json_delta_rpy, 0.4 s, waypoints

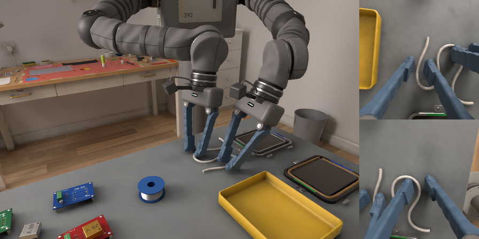R 596 -150 17, 15 -16 -98, -86 -51 -5, 22. L 671 -89 18, 7 -45 -89, -97 -24 5, 18. Camera 1094 -279 335, -89 16 -42, 19 98 -3

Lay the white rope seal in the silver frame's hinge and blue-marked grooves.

{"right": {"position": {"x": 0.0, "y": -0.2, "z": -5.0}, "rotation": {"roll": 0.0, "pitch": -0.1, "yaw": 0.0}, "grip": 0.00}, "left": {"position": {"x": -0.1, "y": 0.0, "z": -4.8}, "grip": 0.00}}
